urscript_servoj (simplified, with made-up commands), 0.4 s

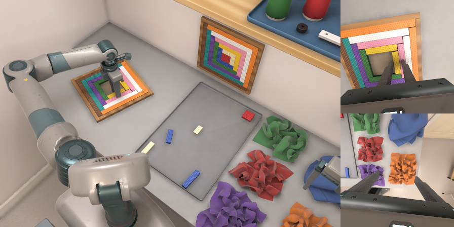R joints 109 58 -86 112 -73 104 -124, 520 -333 282, 0 0 -100, 0 -100 0, 128. L joints 76 85 -86 100 87 -79 3, 468 612 30, 0 0 -100, -21 -98 0, 31. Torso joints 633. Camera -31 -240 1172, 42 41 -81, 70 -72 -1
right: servoj([1.8951, 1.0146, -1.5080, 1.9540, -1.2799, 1.8161, -2.1602])
right: rq_move(0)
left: servoj([1.3209, 1.4883, -1.5096, 1.7439, 1.5127, -1.3862, 0.0443])
left: rq_move(194)
set_torso([0.633])

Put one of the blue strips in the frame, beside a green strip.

left: servoj([1.3510, 1.4962, -1.4723, 1.7960, 1.5241, -1.4539, 0.0908])
